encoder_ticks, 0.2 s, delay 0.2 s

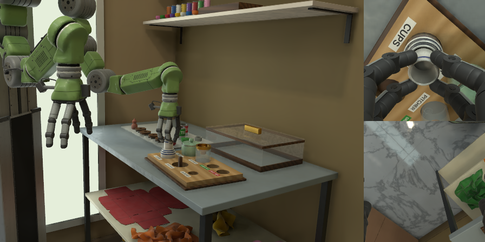R joints 36 -41 72 85 111 159 -15, 323 -373 209, 0 0 -100, 0 100 0, 126, tips 18 -74 147, 18 74 147, -18 74 147, -18 -74 147. L joints -13 4 22 79 131 132 36, 490 104 95, 0 0 -100, 31 95 0, 13, tips 19 13 146, 18 -15 146, -18 -15 146, -18 14 146. Torso joints 842. Base. Camera 737 -1198 429, -15 97 -19, 99 16 3
2458,1586,2870,3014,3307,3854,1873,126,18,-74,147,18,74,147,-18,74,147,-18,-74,147,1901,2089,2297,2948,3543,3553,2463,13,19,13,146,18,-15,146,-18,-15,146,-18,14,146,842,0,0,2048

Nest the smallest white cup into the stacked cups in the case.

2458,1586,2870,3014,3307,3854,1873,126,18,-74,147,18,74,147,-18,74,147,-18,-74,147,1902,2093,2280,2944,3563,3523,2482,0,19,7,143,18,-7,143,-18,-7,143,-18,7,143,842,0,0,2048
